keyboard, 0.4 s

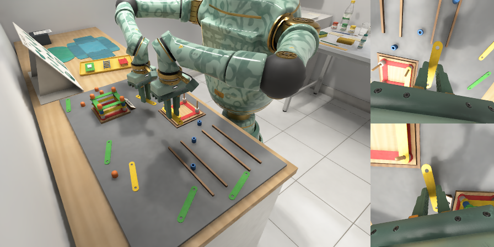R -170 481 763, 0 100 0, -63 0 -78, 17. L -50 423 578, 0 100 1, -82 0 -57, 17. Base. Camera 550, -1 63 78, 100 2 0

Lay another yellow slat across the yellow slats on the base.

R> a42 r46 w39 e4 x8 L> d10 f1 w83 k1 q3 x8
